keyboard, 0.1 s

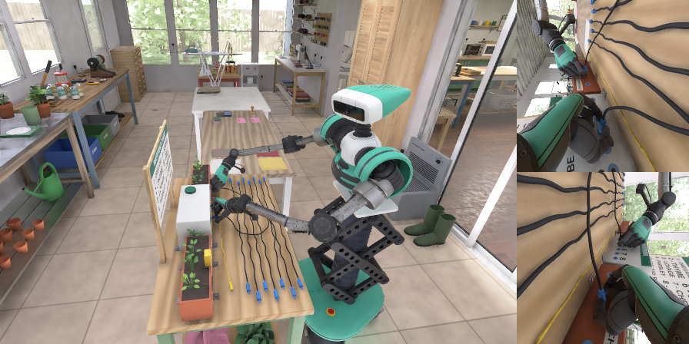R -226 826 1260, -72 67 -16, 21 -1 -98, 2, tips 20 34 107, 19 58 108, 6 45 63, -10 43 56, -22 42 51. L -181 828 1024, -68 73 -8, 12 1 -99, 1, tips 22 -35 106, 19 -58 108, 6 -45 63, -10 -43 56, -22 -42 51. Base. Camera 864, 1 49 87, 100 -3 0

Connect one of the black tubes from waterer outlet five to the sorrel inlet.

R> a1 x2 thumb 0 1 -1 L> x1
